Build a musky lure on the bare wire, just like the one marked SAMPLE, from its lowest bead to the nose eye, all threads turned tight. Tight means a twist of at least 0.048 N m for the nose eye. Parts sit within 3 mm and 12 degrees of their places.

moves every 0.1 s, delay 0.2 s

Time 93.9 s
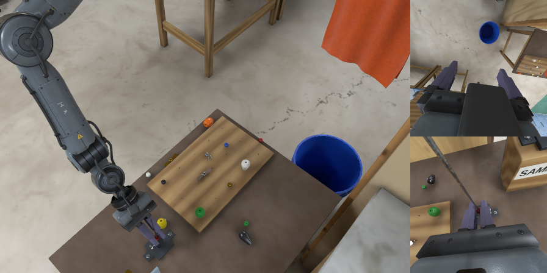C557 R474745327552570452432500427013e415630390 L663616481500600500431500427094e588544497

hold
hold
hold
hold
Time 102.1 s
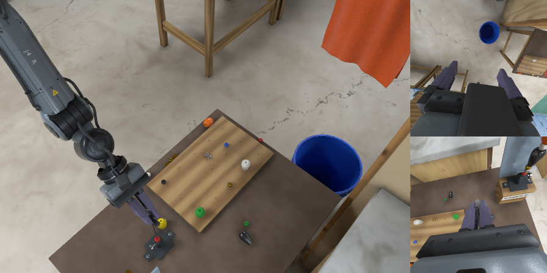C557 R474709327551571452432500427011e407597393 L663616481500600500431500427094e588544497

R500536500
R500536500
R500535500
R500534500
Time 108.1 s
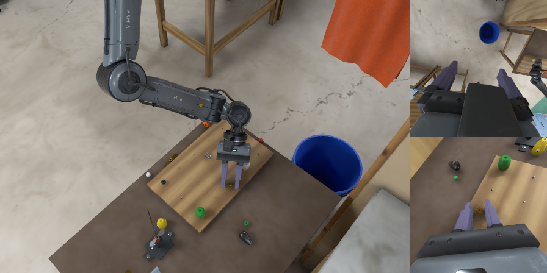C557 R523756371490571430401500514029e455669400 L663616481500600500431500427094e588544497

hold
R501501500500500499495
R501501500500500499495
hold
hold
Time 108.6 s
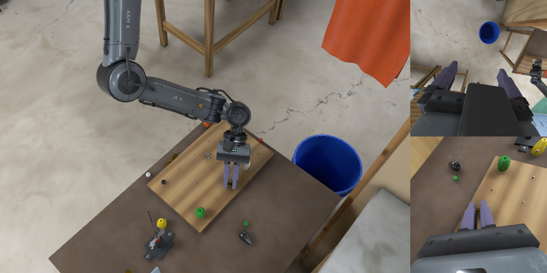C557 R523756371490570430401500514014e455669400 L663616481500600500431500427094e588544497

R501498500
R500495500
hold
hold
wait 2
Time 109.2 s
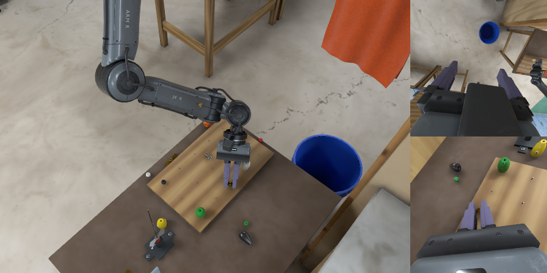C557 R523754371491571430401501514014e454668400 L663616481500600500431500427094e588544497

hold
R500490500
R498480498500498500500
R490474491500494501500
R481471485500490501500
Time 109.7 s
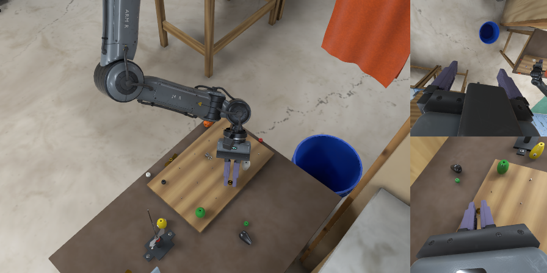C557 R523751371491571430401501513014e454667399 L663616482500600500431500427094e588544497

R474467479500486500500
R471465477500483500500
R471465477500483500500
R472464477499483499500
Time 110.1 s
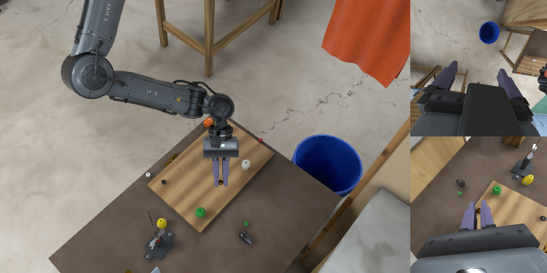C557 R514737363503571429400500496014e439656392 L663616481500600500431500427094e588544497

R472464477499483499500
R471464478500483500500
R471465479501483500500
R470465479501483500500
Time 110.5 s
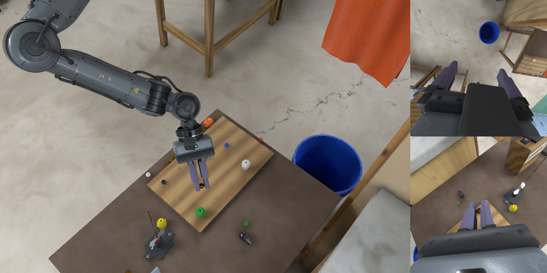C557 R501721353522570432405500470014e418633389 L663616481500600500431500427094e588544497

R470464478500483500500
R471464478500483500500
R471465479500483500500
R471467479500484500500
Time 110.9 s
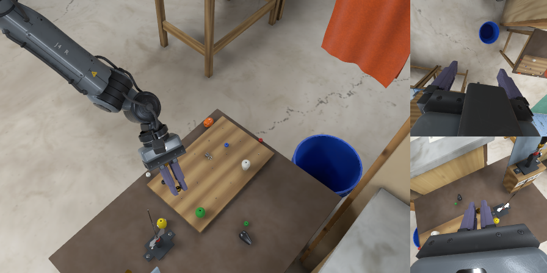C557 R487705344539570440416500446014e409601390 L663616481500600500431500427094e588544497

R476474477500487500500
R483484477500490500500
R491495478
R496502481
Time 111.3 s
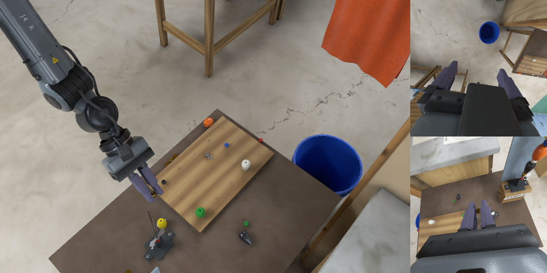C557 R476692334551570450430500429014e409580395 L663616481500600500431500427094e588544497

R499504490
R499502497
hold
hold
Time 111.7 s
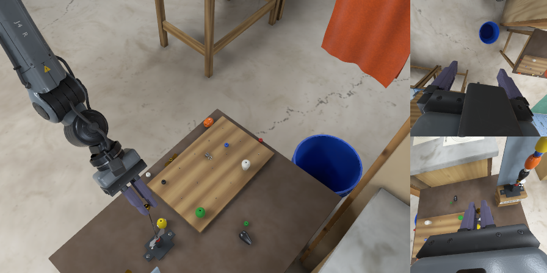C557 R474693327552570451432500427014e409582395 L663616481500600500431500427094e588544497

hold
R501502500
R501505500
R500507500
R499510500
R500513500
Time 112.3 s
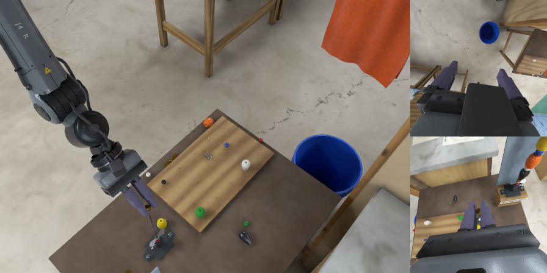C557 R474694327552570451432500427014e409583394 L663616481500600500431500427094e588544497

R500519500
R500525500
R500530500
R500533500
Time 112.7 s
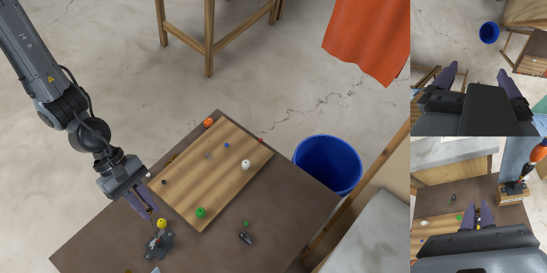C557 R474700327552570451432500427014e409588393 L663616481500600500431500427094e588544497

R500535500
R500535500
R500535500
R500535500
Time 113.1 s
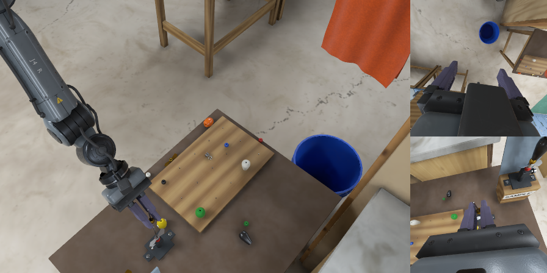C557 R474714327552570452432500427014e409601390 L663616481500600500431500427094e588544497

R500534500
R500532500
R500526500500500500500
R500520500
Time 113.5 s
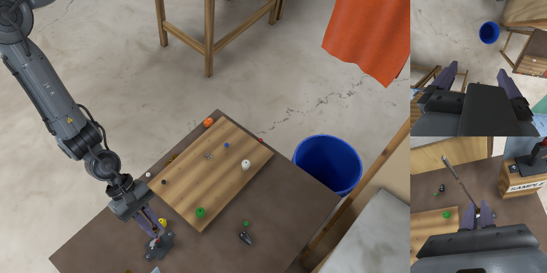C557 R474730327552570452432500427014e411616390 L663616481500600500431500427094e588544497

R499513500
R500508500500500500515
R500504500
hold
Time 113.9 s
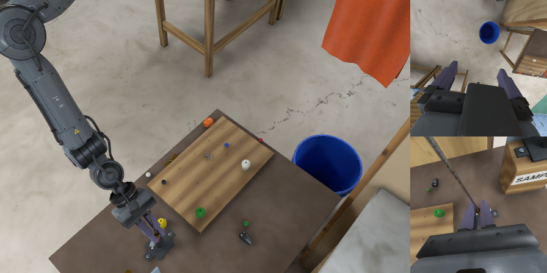C557 R474739327552570452432500427014e413625390 L663616481500600500431500427094e588544497

hold
hold
hold
hold
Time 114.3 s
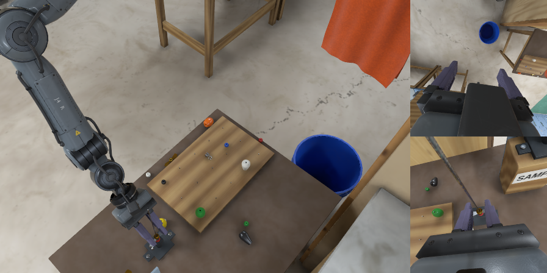C557 R474740327552570452432500427029e413626391 L663616481500600500431500427094e588544497

hold
R493498506
R487497512500501500511
R485497516502504501500
R489497517504509501500
R500499514507518503500
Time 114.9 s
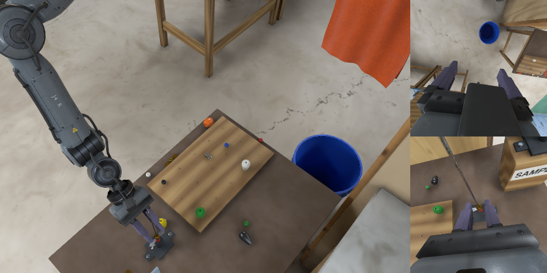C557 R471740330552570451432500427029e412624391 L663616481500600500431500427094e588544497

R512503511510526505500
R519504509512531505500
R520503510513533505500
R521502511514534504500
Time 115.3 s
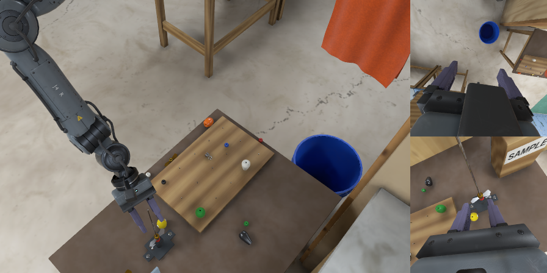C557 R471740336535578448415503448040e412620390 L663616481500600500431500427094e588544497

R522502511514534503500
R523502512514534501500
R523502512514535499500
R523503512514535497500e536532494
